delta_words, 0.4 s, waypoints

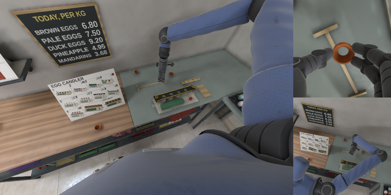R 127 699 670, 2 100 -5, -14 -4 -99, 33, tips 0 -28 176, 15 28 178, -15 28 178. Base. Head -14 56. Camera 789, 0 83 55, 100 0 0

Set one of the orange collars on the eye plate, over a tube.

R right 5 up 26 near 104 tipnear 3 ccw 15 close 15t500510497i500493498m500491498 B500500500
